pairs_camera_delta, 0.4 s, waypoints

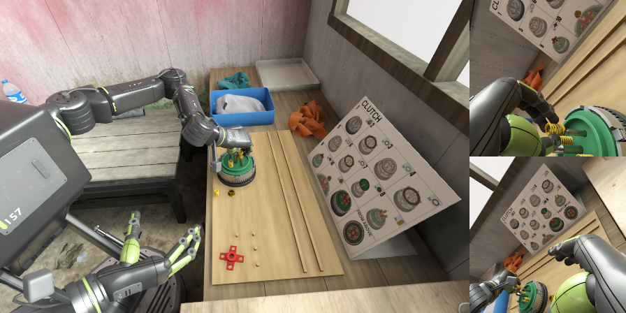R -132 129 453, 14 -60 79, 97 25 2, 96, tips 15 -12 123, 21 106 124, 4 106 125, -13 107 122, -28 104 102. L 20 -13 804, 6 36 93, -96 28 -5, 8, tips 14 -34 124, 23 -59 125, 6 -56 125, -10 -42 57, -22 -41 53. Base. Camera 1477, -4 -73 -69

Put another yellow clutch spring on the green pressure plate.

R: position x=+0 y=+0 z=+0 rotation rx=+0.1 ry=+0.0 rz=+0.0 | L: position x=+0 y=+11 z=+11 rotation rx=+0.0 ry=+0.0 rz=+0.1 grip=-8 thumb thumb_x=+0 thumb_y=-6 thumb_z=-2 index index_x=+0 index_y=+2 index_z=+0 middle middle_x=+0 middle_y=+4 middle_z=-2 ring ring_x=+0 ring_y=+0 ring_z=+0 little little_x=+1 little_y=+1 little_z=+1 | base forward=+0 left=+0 turn_left=+0.0
